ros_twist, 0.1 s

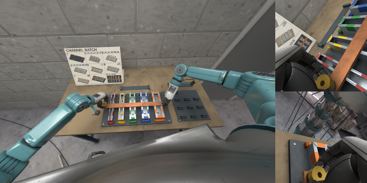R 353 -295 80, 0 0 -100, -60 80 0, 26, tips 16 25 124, 21 66 125, 3 66 125. L 444 124 80, 0 1 -100, -84 54 1, 26, tips 16 -25 124, 21 -65 125, 4 -66 125. Base. Head -15 55. Camera 109 -19 638, 55 -15 -82, -26 -97 0

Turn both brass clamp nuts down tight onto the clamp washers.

right_twist: {linear: {x: 0.007, y: 0.001, z: 0.000}, angular: {x: -0.06, y: 0.02, z: -1.84}}
right_gripper: {position: 0.012}
right_thumb: {thumb_x: 0.000, thumb_y: 0.000, thumb_z: 0.000}
right_index: {index_x: 0.000, index_y: 0.000, index_z: 0.000}
right_middle: {middle_x: 0.000, middle_y: 0.000, middle_z: 0.000}
left_twist: {linear: {x: 0.000, y: 0.000, z: 0.000}, angular: {x: -0.01, y: 0.00, z: -1.82}}
left_gripper: {position: 0.011}
left_thumb: {thumb_x: 0.000, thumb_y: 0.000, thumb_z: 0.000}
left_index: {index_x: 0.000, index_y: 0.000, index_z: 0.000}
left_middle: {middle_x: 0.000, middle_y: 0.000, middle_z: 0.000}
cmd_vel: {linear: {x: 0.000, y: 0.000}, angular: {z: 0.00}}
head: {pan: 0.00, tilt: 0.00}
